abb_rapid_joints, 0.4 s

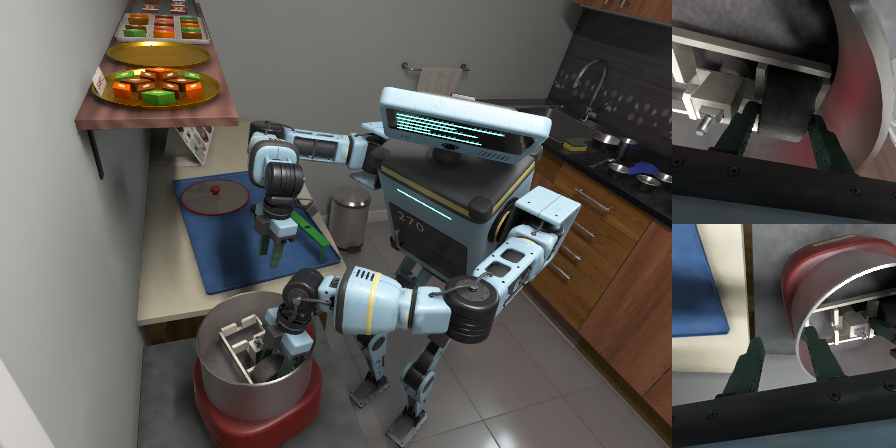R joints 124 37 -84 103 -91 96 -107, 524 -168 228, 17 -2 -99, 13 99 0, 44. L joints 116 8 -96 67 78 -73 54, 646 17 107, 31 -5 -95, 13 99 -1, 56. Torso joints 408. Base. Camera 971 439 870, -61 -55 -58, -72 69 10
T_ROB_R: MoveAbsJ [124.5,37.4,-84.4,103.3,-90.7,95.8,-107.0], vmax, fine, tool0;
T_ROB_R: g_MoveTo 44.2;
T_ROB_L: MoveAbsJ [116.2,8.5,-96.3,67.2,77.6,-72.6,54.2], vmax, fine, tool0;
T_ROB_L: g_MoveTo 55.6;
Set_torso [408.4];
Set_base [0.0,0.0,0.0];

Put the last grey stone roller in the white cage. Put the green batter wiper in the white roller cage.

T_ROB_R: MoveAbsJ [123.2,42.7,-84.2,108.4,-92.0,94.3,-111.6], vmax, fine, tool0;
T_ROB_R: g_MoveTo 60.2;
T_ROB_L: MoveAbsJ [118.1,8.7,-94.8,67.7,78.7,-74.9,53.8], vmax, fine, tool0;
